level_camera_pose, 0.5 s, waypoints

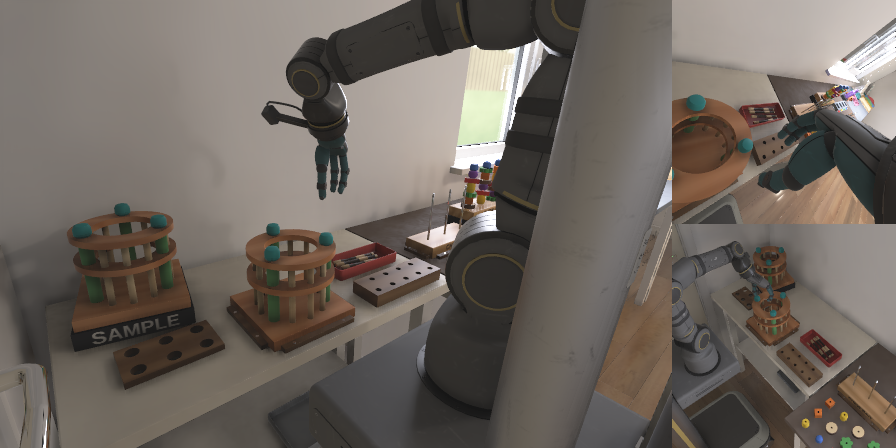R -5 168 640, -3 100 -5, 39 6 92, 50, tips 13 8 105, 20 70 105, 5 70 105. Base. Camera 442, 1 34 94, 100 -3 0
R499542410497600495539506592050t500500500i500500500m500500500 B500500500

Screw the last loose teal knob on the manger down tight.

R500537405500600500476500597050
